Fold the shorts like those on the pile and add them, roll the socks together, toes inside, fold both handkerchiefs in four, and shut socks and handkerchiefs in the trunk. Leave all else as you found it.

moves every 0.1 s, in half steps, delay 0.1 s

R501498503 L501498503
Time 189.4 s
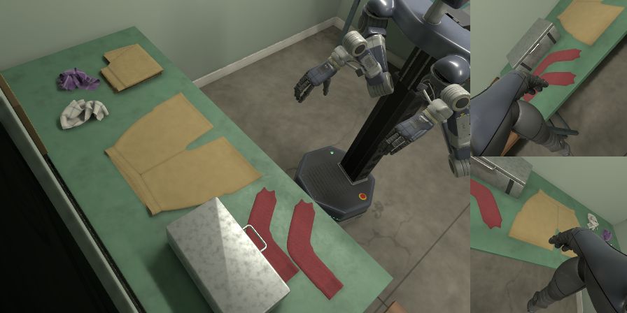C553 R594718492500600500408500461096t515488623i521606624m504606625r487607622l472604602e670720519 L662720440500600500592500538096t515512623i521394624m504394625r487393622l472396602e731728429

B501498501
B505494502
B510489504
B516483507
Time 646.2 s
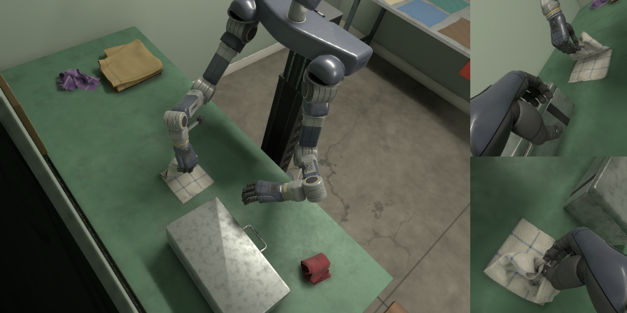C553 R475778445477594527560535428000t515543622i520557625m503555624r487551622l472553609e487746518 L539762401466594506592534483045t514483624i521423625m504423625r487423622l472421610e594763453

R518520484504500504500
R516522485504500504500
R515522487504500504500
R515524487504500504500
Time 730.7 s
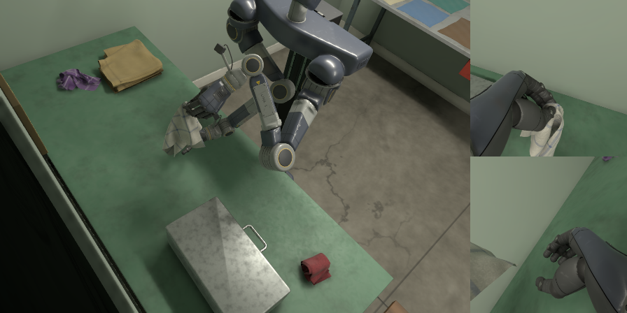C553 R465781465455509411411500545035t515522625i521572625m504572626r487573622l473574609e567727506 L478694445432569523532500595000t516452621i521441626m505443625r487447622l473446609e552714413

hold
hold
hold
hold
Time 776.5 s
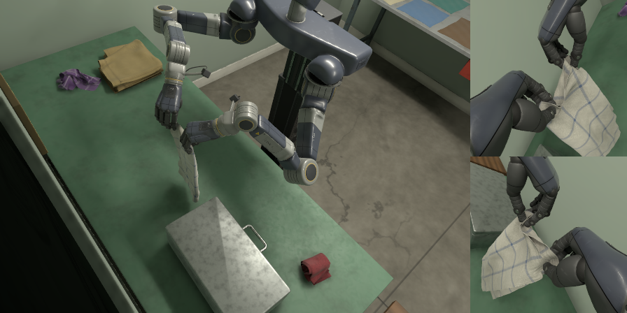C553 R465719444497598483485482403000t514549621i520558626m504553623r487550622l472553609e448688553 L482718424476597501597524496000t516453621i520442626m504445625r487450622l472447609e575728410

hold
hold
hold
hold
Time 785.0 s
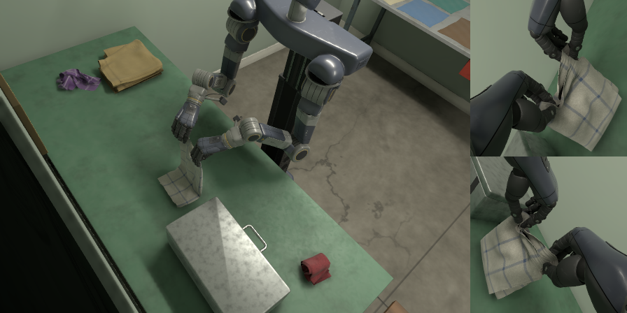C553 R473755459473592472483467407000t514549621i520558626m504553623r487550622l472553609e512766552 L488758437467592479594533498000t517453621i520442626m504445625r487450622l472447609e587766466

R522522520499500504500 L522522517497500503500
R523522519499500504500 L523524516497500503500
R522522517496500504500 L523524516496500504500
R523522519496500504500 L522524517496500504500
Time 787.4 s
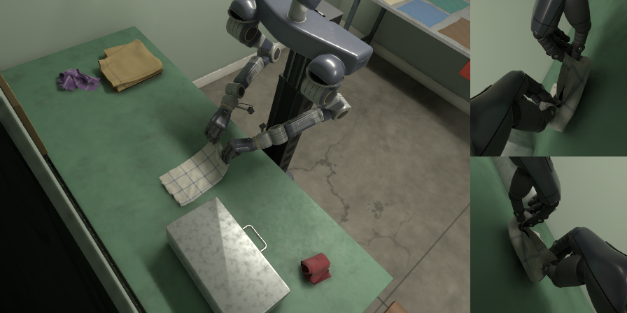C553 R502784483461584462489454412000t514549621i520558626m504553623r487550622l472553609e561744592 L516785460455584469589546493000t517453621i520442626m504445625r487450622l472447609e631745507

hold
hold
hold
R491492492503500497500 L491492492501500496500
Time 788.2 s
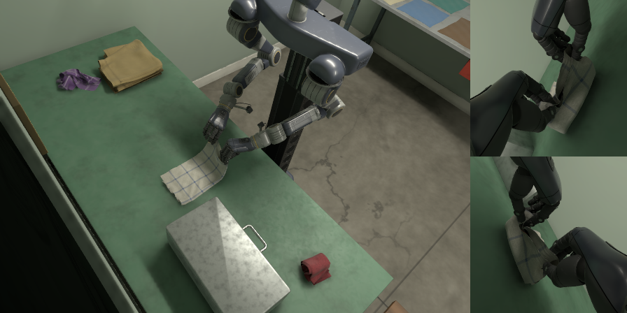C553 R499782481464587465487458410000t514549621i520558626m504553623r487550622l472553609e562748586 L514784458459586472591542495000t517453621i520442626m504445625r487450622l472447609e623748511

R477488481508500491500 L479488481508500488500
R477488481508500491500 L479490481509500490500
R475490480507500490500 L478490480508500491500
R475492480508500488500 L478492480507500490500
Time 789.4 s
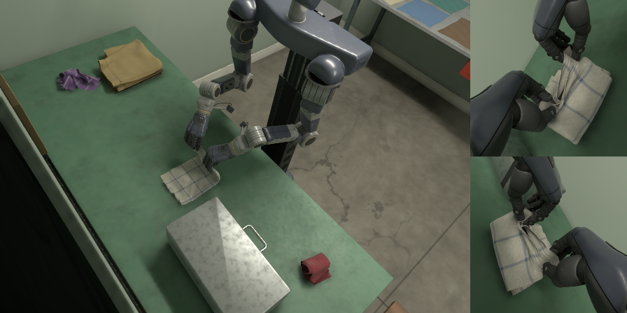C553 R483778468486598484479481404000t514549621i520558626m504553623r487550622l472553609e529766561 L500779446481598490598519502000t517453621i520442626m504446625r487450622l472447609e596766482

R478502480508500488500 L479502481509500490500
R475502480508500488500 L478504483509500490500
R475504480508500488500 L477504481509500490500
R477506481509500490500 L478506480509500490500
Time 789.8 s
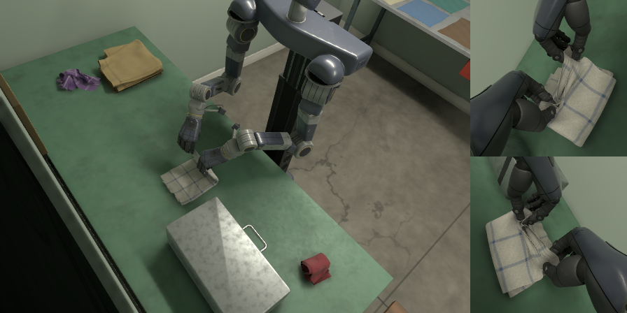C553 R478778464495599491478490403000t514549621i520558626m504553623r487550622l472553609e515766555 L495780442490599497599510503000t517453621i520442626m504446625r487450622l472447609e589766468

R477508481509500490500 L479508481509500490500
R477508481508500488500 L479508484508500488500m500507497e474486446
R478508483508500488500 L479508484508500488500
R478508483508500491500 L481508482508500491500
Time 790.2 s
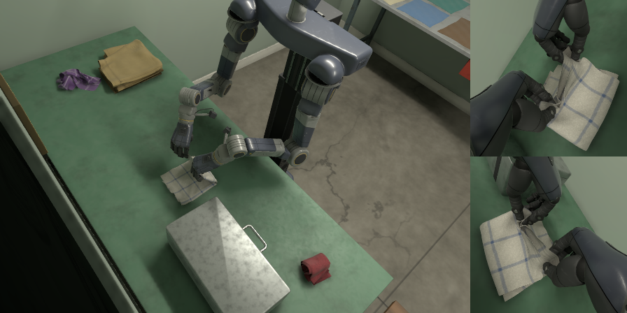C553 R473780459503600498477499403000t514549621i520558626m504553623r487550622l472553609e504764549 L490782438499600504600501503000t517453621i520442626m504446625r487450622l472447609e583764456

R478510483508500491500 L481510485507500493500t502481491i500518493l500501500
R478512483507500490500 L482510484507500493500
R479512484505500491500 L482512484508500491500
R479514484507500493500 L481512485508500491500t501481490r500501500
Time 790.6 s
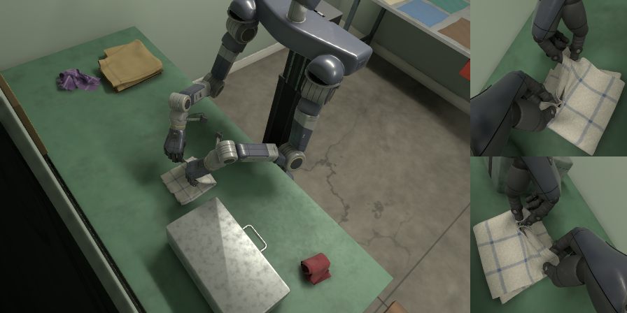C553 R468783455511599504478507403000t514549621i520558626m504553623r487550622l472553609e496761544 L486784435506599510600494503000t518453621i522442626m503446625r487450622l472448609e577761448

R479516484507500493500 L481514485507500493500i498519493m501507497l501501500
R479516484505500491500 L482516484507500493500
R481516485505500491500 L485514486505500491500t501480490
R488510492 L491508495i496518492m501508496r500501500l500501500
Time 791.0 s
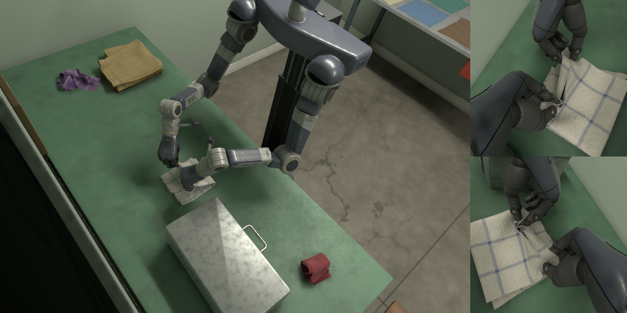C553 R463787452518598509478513403000t514549621i520558626m504553623r487550622l472553609e490757539 L482788431513598516599487503000t519453622i524443626m504447625r487451622l473449609e572757443

L499502499
Lt500479489i497519492
hold
hold
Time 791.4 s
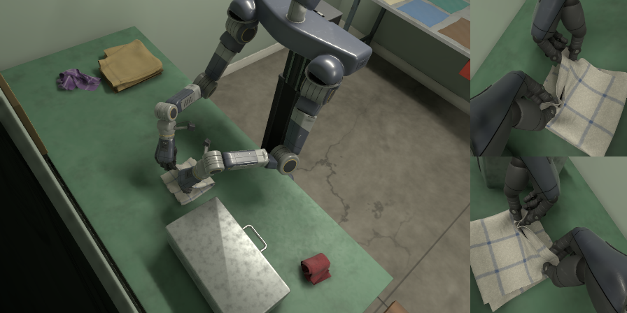C553 R462788450520597511479515403000t514549621i520558626m504553623r487550622l472553609e488756537 L480789430515597517599485502000t517453622i521442626m504447625r487451622l473450609e570756441

hold
L500500500
R499500501 L500500500
hold
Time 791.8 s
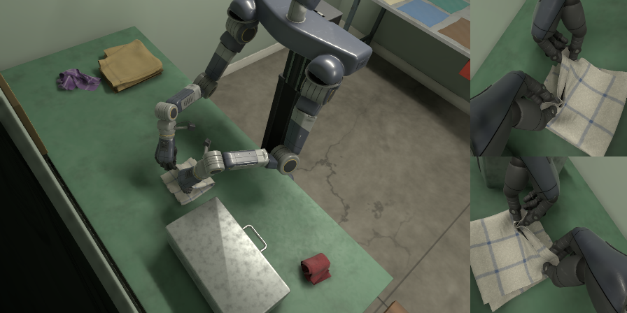C553 R462788450520598510479515403000t514549621i520558626m504553623r487550622l472553609e488756537 L480789430515597517599485502000t519453622i523443626m504447625r487452622l473450609e570756441

hold
hold
R496504499503500497500 L497506497503500497500
R490512493505500494500 L491512495505500494500
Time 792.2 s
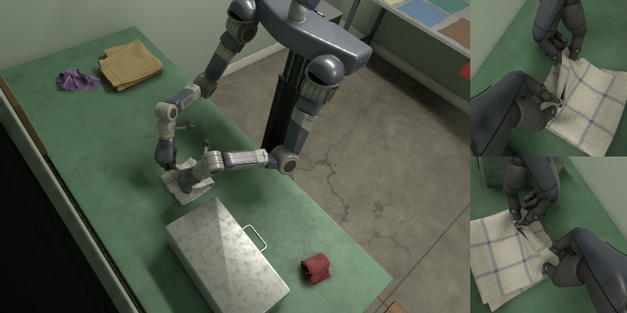C553 R461788450520597511479515403000t514549621i520558626m504553623r487550622l472553609e488756537 L480789430515597517599484502000t519453622i523443626m504447625r487452622l473450609e570756441

R487514491507500493500 L488514492507500493500
R487514491507498493500 L488514492505500494500
R487514493507498493500 L490514493505500494500
R490514493505500494500 L491512495505502494500
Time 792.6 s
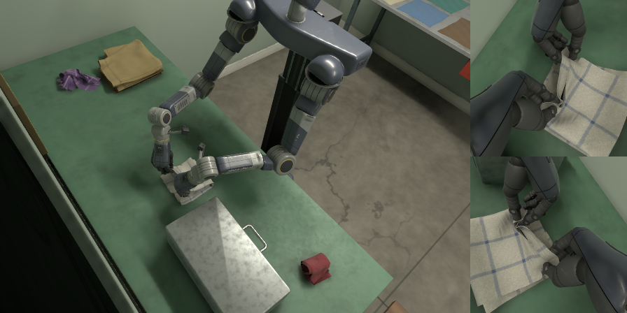C553 R459792448525595516480521404000t514549621i520558626m504553623r487550622l472553609e485753533 L477792428520596522598479501000t519453622i523443626m504447625r487452622l473450609e566753439

R490514493504500493500 L493512493507502493500
R488514492505500491500 L493514493507500493500
R488514492507500493500 L490516493507500493500
R491516492507500493500 L491516495507500493500
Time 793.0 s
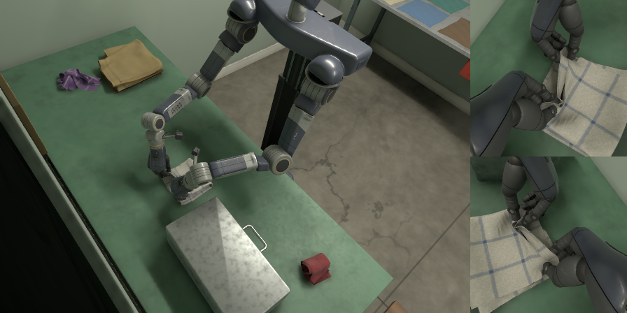C553 R456795447531593520482527405000t514549621i520559626m504553623r487550622l472553609e482749529 L475796427526593527596473499000t519453622i523443626m504447625r487452622l473450609e561750436

R491516492507500493500 L493514493507500493500
R491514495507500493500 L494514495505500494500
R494508497 L497508497503500494500
hold
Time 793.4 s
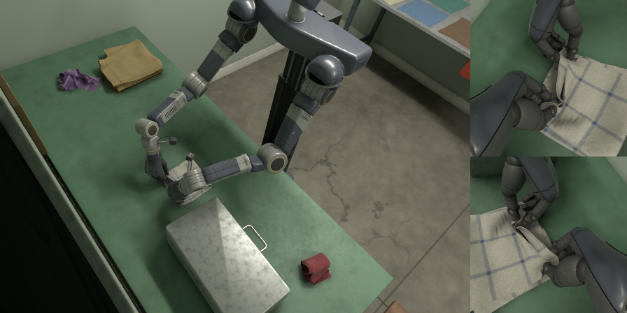C553 R454799445536590525484533407000t514549621i520559626m504553623r487550622l472553609e479743523 L474799425531590531595468498000t519453622i523443626m504447625r487452622l473450609e555746435

R503498503
L503498503499500501500
hold
hold
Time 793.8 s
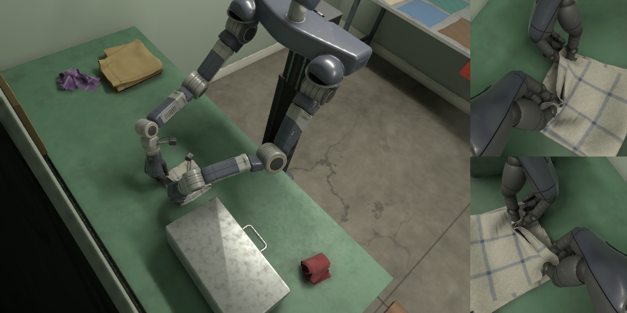C553 R454799445536590525484532407000t514549621i520559626m504553623r487550622l472553609e479743523 L474799425531590531595468498000t519453622i523443626m504447625r487452622l473450609e555745435

R497498500
R494498497499500501500 L501498501499500501500
R493498496
R494500497497502500500 L503500500499500501500
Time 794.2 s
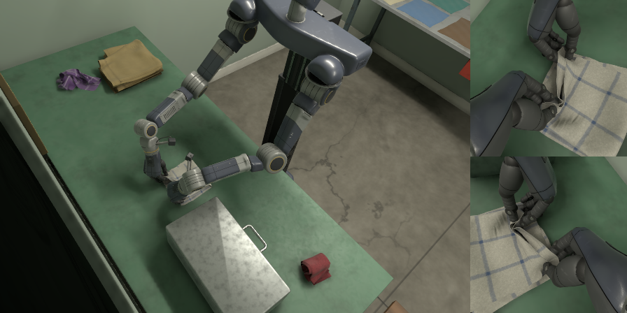C553 R453799444536590525483532407000t514549621i520559626m504553623r487550622l472553609e479742522 L473799425530590531595469498000t519453622i523443626m504447625r487452622l473450609e555745435

hold
R499498501499500501500
hold
hold
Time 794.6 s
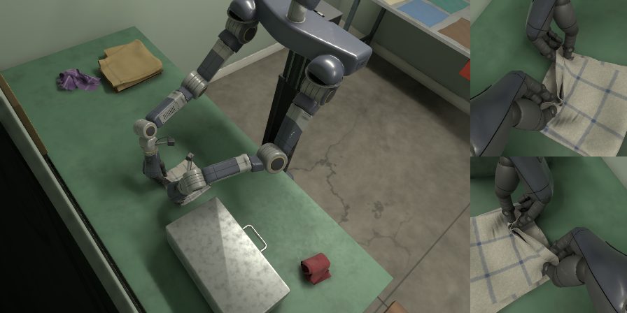C553 R452799444535591523483531406000t514549621i520559626m504553623r487550622l472553609e478742522 L473799425530590530595469499000t519453622i523443626m504447625r487452622l473450609e555746435

hold
Rt503511495i500485494m501498499r500502500l500501500 Lt499486493i497515494m500505497r500498500l500498500
Rt502498501i500492498m500501501r500505500l500504500 Lt497500500i497507497m500500499r500494500l499494500
Rt501489504i500498499m500503502r500507500l500506500 Lt497509503i498501499m500497500r500493500l500494500
Rt500487504m500504502 Lt497511503m500496500r500493500l500494500
Rt500487503 Lt497510502l500496500
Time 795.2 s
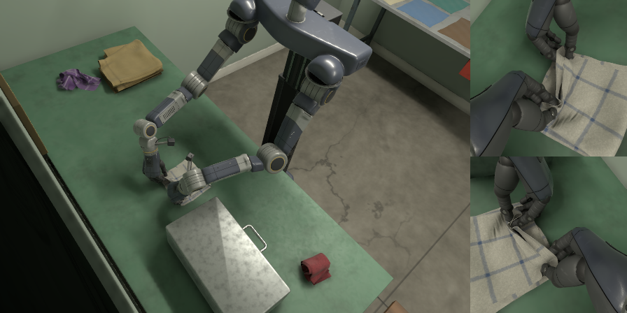C553 R452799444535591523483531406000t516543623i521558626m504555625r487556622l472558609e478742522 L473799425530590530595469499000t516458623i521443626m504445625r487446622l472444609e555746435

Rt500491501i500502500m500505501r500504500l500504500 Lt498507501i500497500m500496501r500495500l500495500
Rt500496500i500503500m500503500r500503500 Lt500503500m500497500l500496500
Rt500499500
Rt500501500
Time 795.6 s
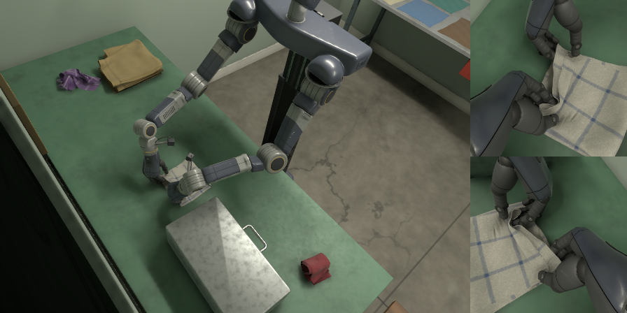C553 R452799444535591523483531406012t515533625i521559625m504560626r487560622l472562609e478742522 L473799425530590530595469499010t515466625i521441625m504440625r487440622l472438609e555746435

Rt500498500i500503500m500502500r500503500l500503500 Lt500503500i500497500m500497500r500497500l500497500
hold
Rm500502500 Lt500502500
hold
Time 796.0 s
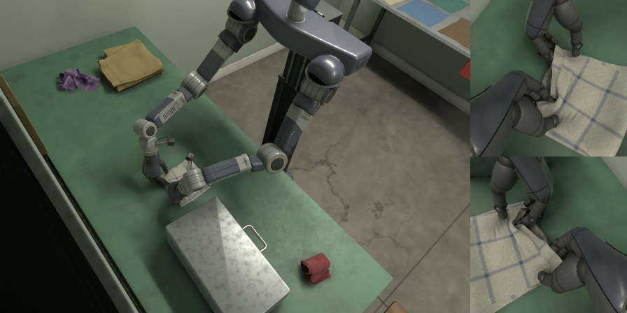C553 R452799444535591523483531406015t515531625i521562625m504562626r487563622l472565609e478742522 L473799425530590530595469498015t515469625i521438625m504438625r487437622l472436609e555746435

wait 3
R503498503
L503498503
R503498503
L503498503
hold
hold
R496498496497500503500i500501500m500501500 L494498497496500504500t500501500i500499500l500499500
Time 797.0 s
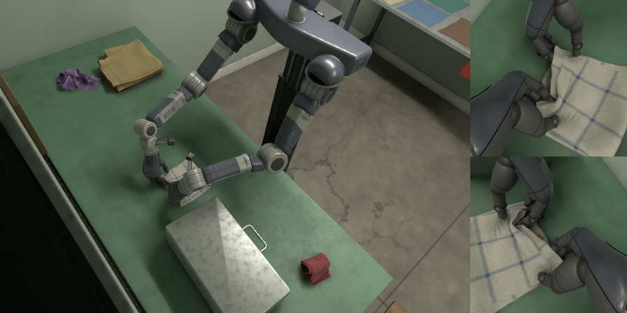C553 R452799444535591523483531406016t515531625i521562625m504562626r487563622l472565609e478742522 L474799425530590530595469499016t515469625i521438625m504437625r487437622l472435609e555746435

R490498491495500506500t500499500r500501500l500501500 L488498492493500507500m500499500r500499500
R488498489495500509500 L485498489493500507500
R485496489493500510500 L485496489493500507500
R487496491492500509500 L485496489493500510500
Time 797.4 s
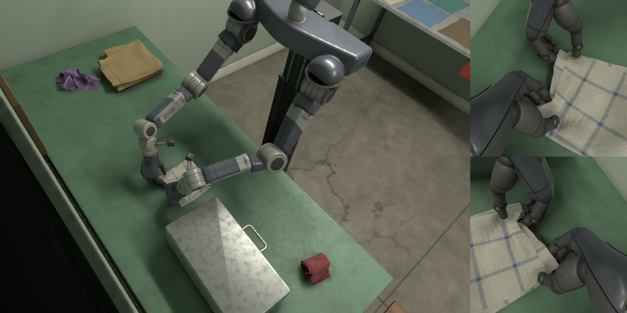C553 R450799442531593521482527406018t515530625i521563625m504563626r487564622l472566609e478742522 L471799423526593526596473500017t515469624i521437625m504437625r487436622l472434609e555746435

R487496491493500507500 L487496488493500510500
R490496491493500507500 L487496488492500509500
R490494491492500509500 L487494488492500509500
R488492492492500509500 L487492491493500507500
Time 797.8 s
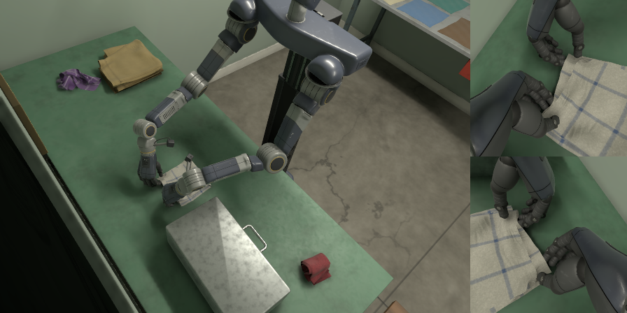C553 R447798439525595515480521404018t515530625i521563625m504563626r487564622l472566609e478742522 L467798420519596521598480501018t515469624i521437625m504436625r487436622l472434609e555746435

R488490492493500510500 L485490489493498507500
R491490492493500510500 L487490491492500509500
R494490495493500507500 L490488491493500510500
R497486497495500506500 L494486495495500509500
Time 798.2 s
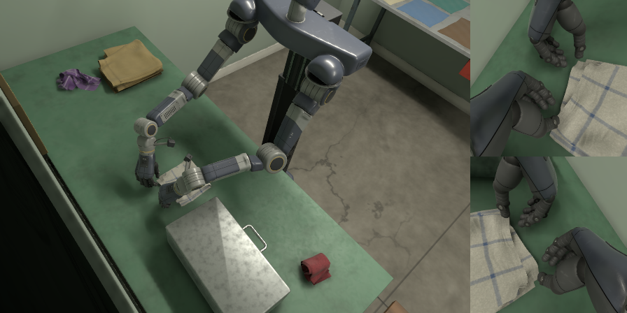C553 R444797436518598510479514403018t515530625i521563625m504563626r487564622l472566609e479743522 L463797417513598516599486502018t515469624i521437625m504436625r487436622l472434609e555745435

R499484499495500506500 L496484496495500506500
R499482501495500506500 L497484497495500506500
R499480501495502506500 L497480497495500506500
R501478501496502504500 L499478499496500504500
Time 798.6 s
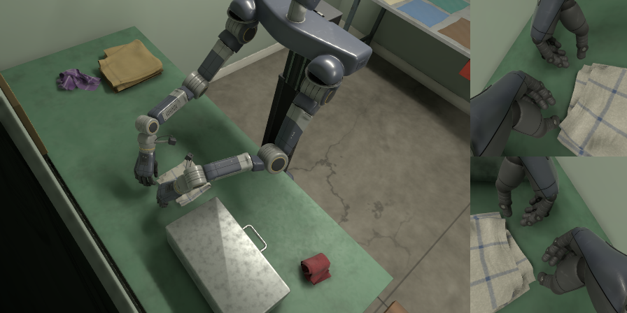C553 R443793436514599506478509403018t515530625i521563625m504563626r487564622l472566609e479744524 L462794416508599512600492502018t515469624i521437625m504436625r487436622l472434609e556746435

R501476501496500504500 L500476500496500504500
R501474501495498506500 L500474500495500506500
R501474501495500506500 L501474501496500504500
R503484503 L501482501
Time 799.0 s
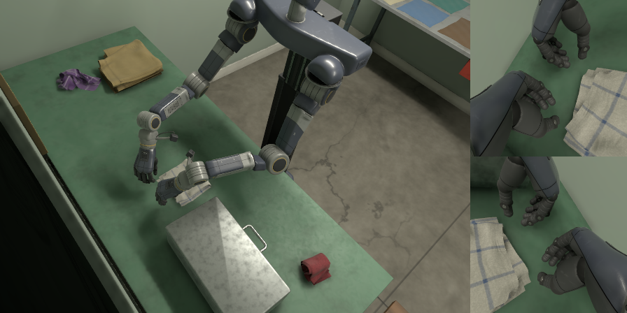C553 R442788435510599502478505403018t515530625i521563625m504563626r487564622l472566609e480746526 L461788415504600509600496503018t515469624i521437625m504436625r487436622l472434609e557747435

L501494501499500501500
hold
hold
R501498501 L501498501 E498500
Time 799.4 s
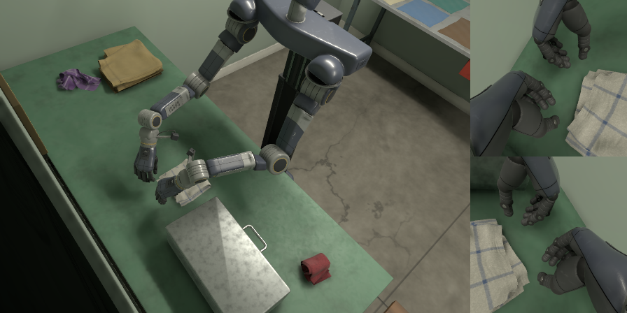C553 R442787436510600502478504403018t515530625i521563625m504563626r487564622l472566609e480746527 L461787415503600508600496503018t515469624i521437625m504436625r487436622l472434609e558747435

E483497
E454491
E420484
E390479
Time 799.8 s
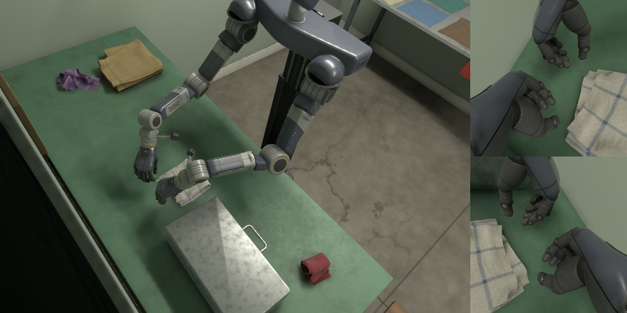C553 R442787436510600502478504403018t515530625i521563625m504563626r487564622l472566609e480746527 L461787415503600508600496503018t515469624i521437625m504436625r487436622l472434609e558747435

E372475
E370475
E383477
E411483
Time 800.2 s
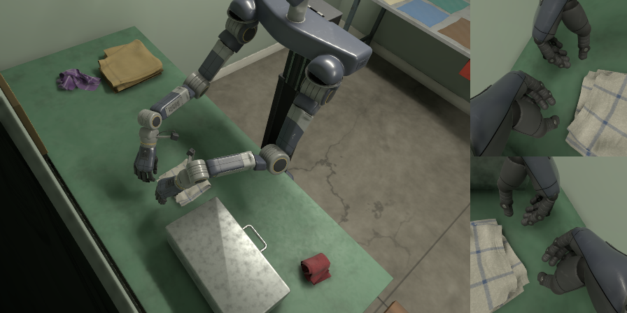C553 R442787436510600502478504403018t515530625i521563625m504563626r487564622l472566609e480746527 L461787415503600508600496503018t515469624i521437625m504436625r487436622l472434609e558747435

E447489
hold
hold
hold
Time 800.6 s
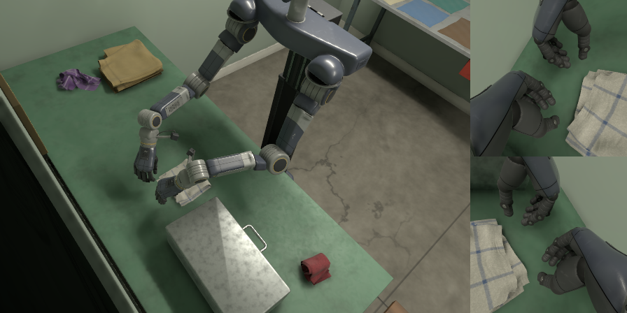C553 R442787436510600502478504403018t515530625i521563625m504563626r487564622l472566609e480746527 L461787415503600508600496503018t515469624i521437625m504436625r487436622l472434609e558747435

hold
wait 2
R497472519499504504500t500499500i500501500m500501500r500501500l500501500 L506470515499504504500t500501500i500499500m500499500r500499500l500499500e507500493
R491448538495510509500t500498500i500502500m500502500r500502500l500502500 L508444529495508507500t500502500i500498500m500498500r500498500l500498500
R489440546493514509500i500502500 L510434537493510507500
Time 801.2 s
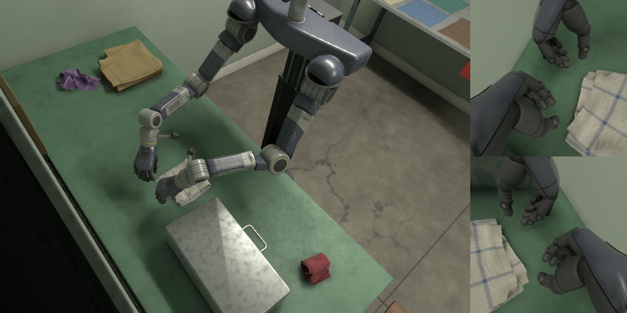C553 R442785437508600501477503403018t515530625i521563625m504564626r487564622l472566609e480747528 L461785416502600508600498502018t515470624i521437625m504436625r487436622l472434609e559747434

R487446548493514509500t500498500i500502500m500502500r500502500l500502500 L508438537493510509500t500503500i500497500m500498500r500498500l500498500
R483454549495512509500i500502500 L504446538495510509500i500498500
R483460547495512509500t500498500i500502500m500502500r500502500l500502500e502510530 L502456540495510507500i500498500m500498500r500498500l500498500
R481468547495512507500 L500464540497510507500m500499500
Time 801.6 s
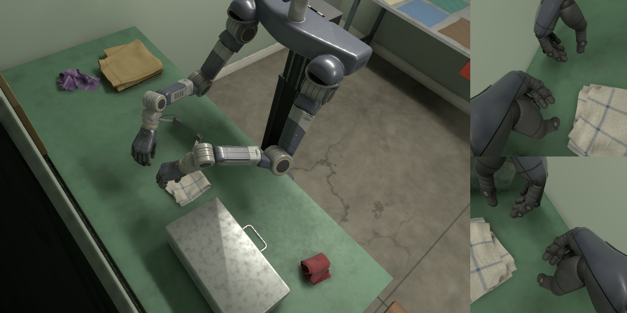C553 R439773447501600496467496406023t515528625i521566625m504566626r487567622l472568609e482752536 L462772424496600503600504494024t515473625i521434625m504434625r487433622l472432609e561749435

R479476552497512505500i500501500 L498468543499510506500t500501500m500499500
R478478554496512503500t500499500i500501500m500501500 L497472545499512506500
R476480554498510502500t500499500i500501500m500501500r500501500l500501500 L493474546501512506500i500499500m500499500r500499500l500499500
R474482554498510502500i500501500 L491476548501512504500
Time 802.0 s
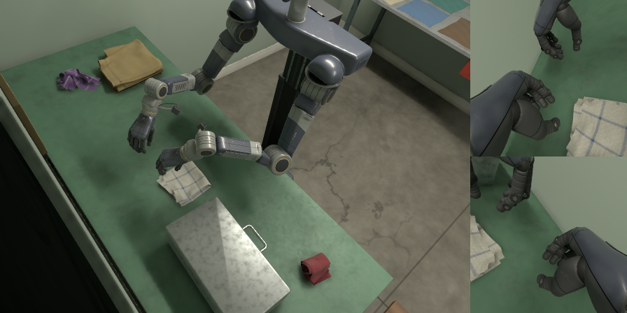C553 R434768458496600492458492409026t515526625i521567625m504567626r487568622l472570609e484754542 L461765433491600501599509486026t514474624i521433625m504433625r487432622l472431609e560749436

R472484555498510500500t500498500i500501500m500501500r500501500l500502500 L487478550501512504500t501501500
R470484557498510500500i500501500r500501500 L486480553503512506500
R470486559498510502500i500501500m500502500r500501500 L484482555503512506500t500501500i500499500m500499500r500499500l501499500
R469488561496512503500i500501500r500501500 L480486558501512506500t500501500
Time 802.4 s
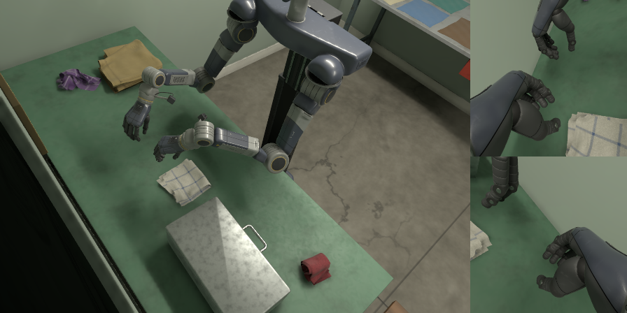C553 R427764470495599491452490413029t515525625i521569625m504569626r487569622l472571609e485756546 L458760444488599503597512477027t515474624i521432625m504432625r487431622l472430609e557748437

R467490562496510503500t501499500i500501500r500501500l501501500 L479488560501512504500t500501500l500499500
R465492564498510502500i500501500r500501500 L477492560501512504500l500499500
R466496560498510502500t500499500l500501500 L476494558501512506500
R479498537 L487496536
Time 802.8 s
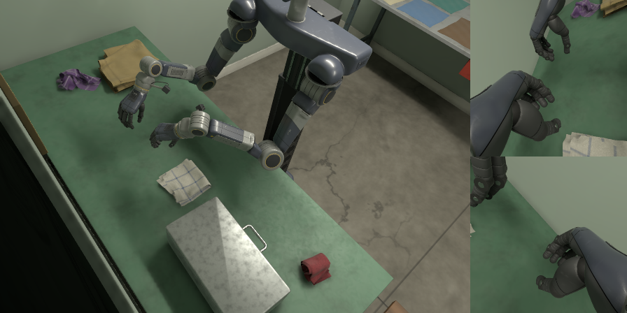C553 R419762483492599489445487418031t515524625i521570625m504570626r487570622l473572609e487757551 L453757457485599505594516468029t515475624i521431625m504431625r487430622l472429609e553747439

R496498513500502500500 L498498512
hold
hold
hold
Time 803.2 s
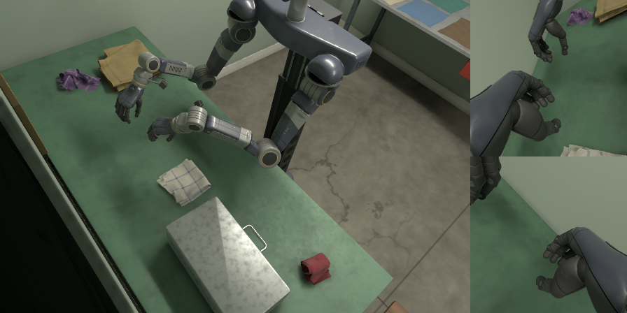C553 R416762488492599489443486419032t515523625i521570625m504570626r487571622l472573609e487757552 L451757462484599506592517466029t515475624i521431625m504431625r487430622l473428609e551747441

hold
hold
R504498497
hold
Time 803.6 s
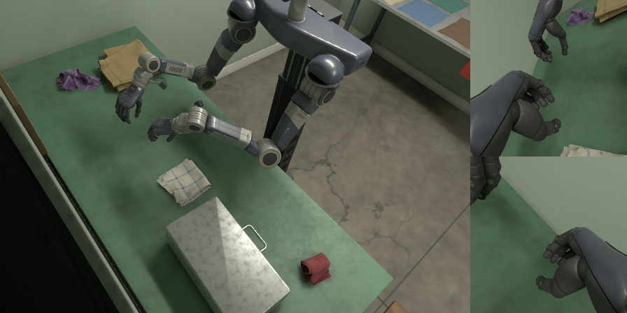C553 R416762488492599489443486419032t515523625i521570625m504570626r487571622l472573609e487757552 L451757462484599506592517466029t515475624i521431625m504431625r487430622l473428609e551747441

hold
hold
E509502
E533506
E566512
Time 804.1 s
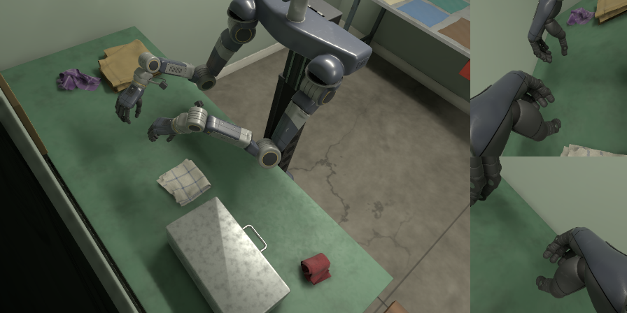C553 R416762488492599489443486419032t515523625i521570625m504570626r487571622l472573609e487757552 L451757462484599506592517466029t515475624i521431625m504431625r487430622l473428609e551747441

E593517
E605519
E595518
E567512
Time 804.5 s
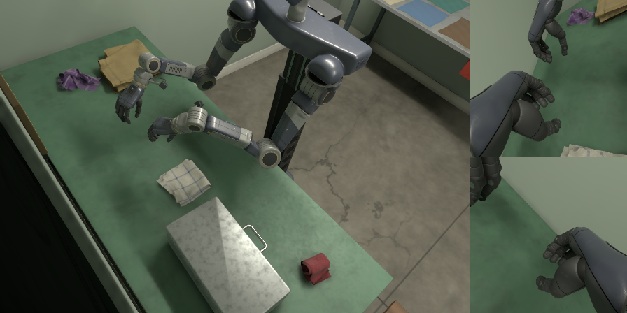C553 R416762488492599489443486419032t515523625i521570625m504570626r487571622l472573609e487757552 L451757462484599506592517466029t515475624i521431625m504431625r487430622l473428609e551747441

hold
hold
hold
hold
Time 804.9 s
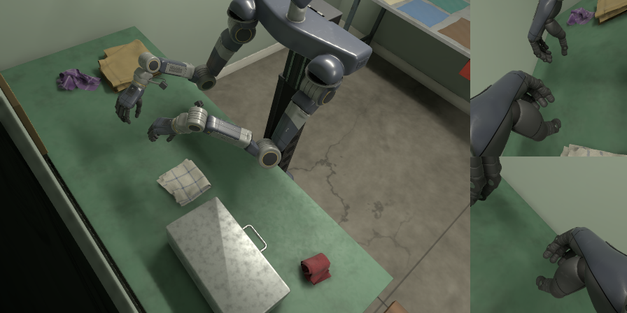C553 R416762488492599489443486419032t515523625i521570625m504570626r487571622l472573609e487757552 L451757462484599506592517466029t515475624i521431625m504431625r487430622l473428609e551747441

hold
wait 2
B500498500
B500492500
B500484500
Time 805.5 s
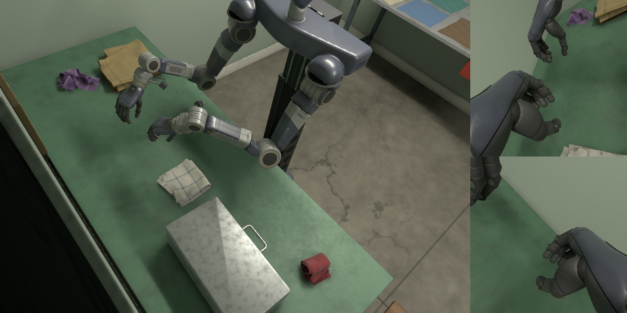C553 R416762488492599489443486419032t515523625i521570625m504570626r487571622l472573609e487757552 L451757462484598506592517466029t515475624i521431625m504431625r487430622l473428609e551747441

B500477500
B500470500
B500463500
B500457500
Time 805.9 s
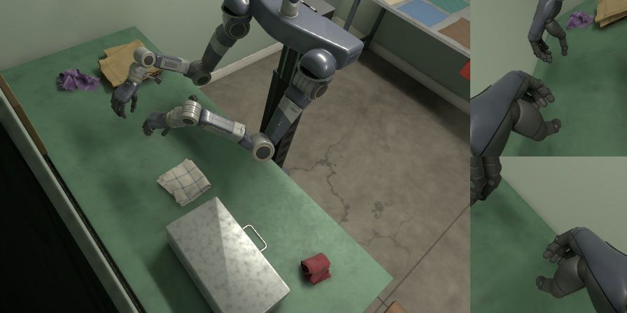C553 R409762496491599489443486419032t515523625i521570625m504570626r487571622l472573609e481757559 L444757470484598506592517466029t515475624i521431625m504431625r487430622l473428609e545747448

B500453500
B500448500
B500443500
B500440500
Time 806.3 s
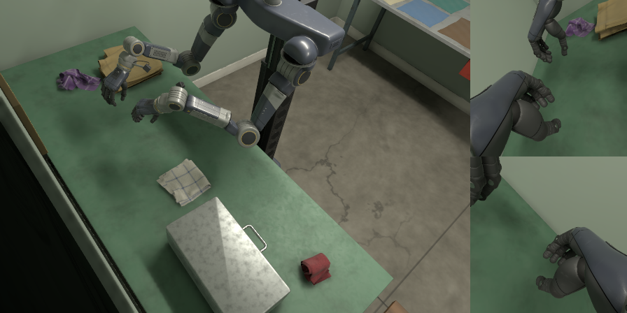C553 R395762513491599489443486419032t515523625i521570625m504570626r487571622l472573609e468757575 L430757487484598506592517466029t515475624i521431625m504431625r487430622l473428609e532747464

B500438500
B500436500
B500434500
B500434500
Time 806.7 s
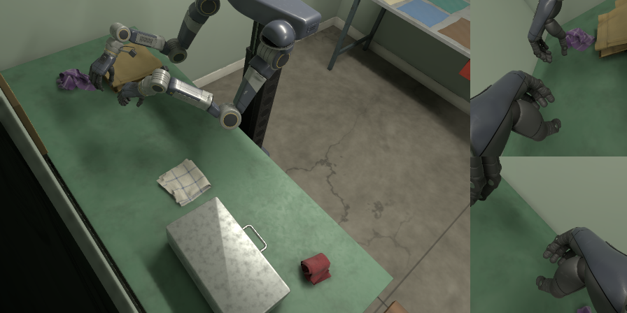C553 R378762535492599489443486419032t515523625i521570625m504570626r487571622l472573609e450757596 L412757509484599506592517466029t515475624i521431625m504431625r487430622l473428609e515747485

B500435501
B500436501
B500438500
B499442500
